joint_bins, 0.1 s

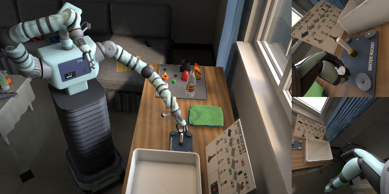R joints 148 48 -90 90 -103 105 -142, 406 -10 643, 0 0 -100, 100 0 0, 81, tips 13 -10 103, 18 89 104, 3 90 105. L joints 32 49 -29 65 53 -53 46, 567 449 55, -1 0 -100, -96 -27 1, 24, tips 12 -22 104, 19 -57 105, 4 -59 105. Torso joints 294. Base. Camera 1388 -305 1242, -66 40 -63, 54 84 -2

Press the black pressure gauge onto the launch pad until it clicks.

128 128 128 128 128 128 128 255 128 128 128 128 128 128 128 128 128 128 128 128 127 128 129 127 30 128 128 128 128 128 128 128 128 128 128 128 128 128
